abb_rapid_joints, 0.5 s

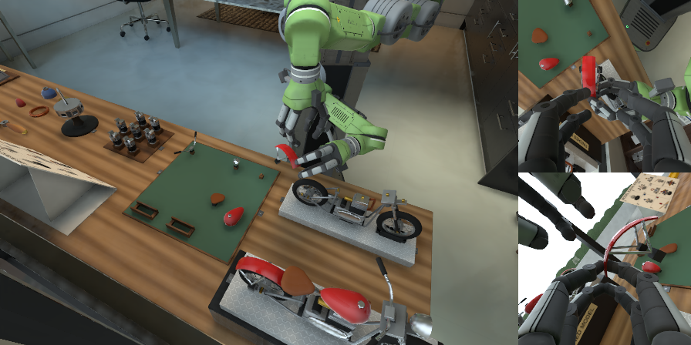R joints -32 0 16 73 53 114 14, 528 -213 190, 49 -87 -2, -57 -30 -77, 0, tips 19 -5 145, 18 8 146, -18 4 145, -18 -6 145. L joints -48 42 46 19 49 -141 41, 484 -216 269, 4 10 -99, -50 87 6, 39, tips 19 27 147, 18 -28 146, -18 -27 147, -18 27 147. Torso joints 780. Base. Camera 989 -327 689, -66 1 -75, -1 100 2
T_ROB_R: MoveAbsJ [-32.4,-0.1,15.5,73.3,53.1,114.2,13.7], vmax, fine, tool0;
T_ROB_R: g_MoveTo 0.0;
T_ROB_R: Set_thumb [18.9,-5.5,145.5];
T_ROB_R: Set_index [18.4,7.7,145.7];
T_ROB_R: Set_middle [-18.4,3.7,145.3];
T_ROB_R: Set_ring [-18.4,-5.7,145.3];
T_ROB_L: MoveAbsJ [-48.1,42.4,45.7,19.2,48.8,-141.0,40.6], vmax, fine, tool0;
T_ROB_L: g_MoveTo 38.7;
T_ROB_L: Set_thumb [18.8,27.1,146.8];
T_ROB_L: Set_index [18.4,-27.6,146.4];
T_ROB_L: Set_middle [-18.4,-27.2,146.5];
T_ROB_L: Set_ring [-18.4,27.3,146.5];
Set_torso [780.1];
Set_base [0.0,0.0,0.0];

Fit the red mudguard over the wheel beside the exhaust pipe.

T_ROB_R: MoveAbsJ [-36.7,3.8,16.9,71.3,52.4,120.9,7.7], vmax, fine, tool0;
T_ROB_R: Set_thumb [18.8,19.8,129.5];
T_ROB_R: Set_index [18.4,-28.2,120.8];
T_ROB_R: Set_middle [-18.4,-30.8,119.6];
T_ROB_R: Set_ring [-18.4,29.0,120.6];
T_ROB_L: MoveAbsJ [-48.0,41.6,45.1,20.2,48.1,-139.9,39.8], vmax, fine, tool0;
T_ROB_L: Set_thumb [18.9,27.2,146.8];
T_ROB_L: Set_index [18.4,-27.3,146.6];
T_ROB_L: Set_middle [-18.4,-27.1,146.4];
T_ROB_L: Set_ring [-18.4,27.1,146.4];
Set_base [-0.1,0.0,0.0];
